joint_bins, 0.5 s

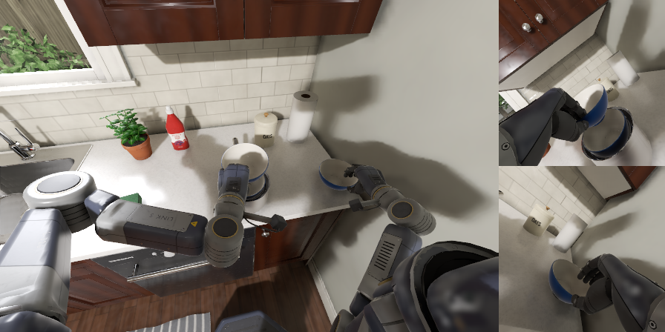R joints 87 8 -38 112 44 -61 -36, 449 -446 99, 50 -10 -86, 84 -17 51, 32, tips 15 23 125, 21 70 126, 4 70 125, -13 71 122, -28 73 109. L joints 9 80 -103 116 0 -93 98, 459 -70 183, 59 -15 -79, -76 20 -61, 0, tips 15 -40 123, 21 -52 126, 4 -55 125, -12 -61 121, -28 -50 109. Torso joints 649. Camera 113 -18 602, 69 -14 -71, -20 -98 0

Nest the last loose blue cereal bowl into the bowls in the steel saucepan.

129 128 129 129 128 127 128 85 128 128 128 128 128 128 128 128 128 128 128 128 128 128 128 130 123 127 123 132 135 126 0 128 128 128 128 128 128 128 128 128 128 128 128 128 128 128 128
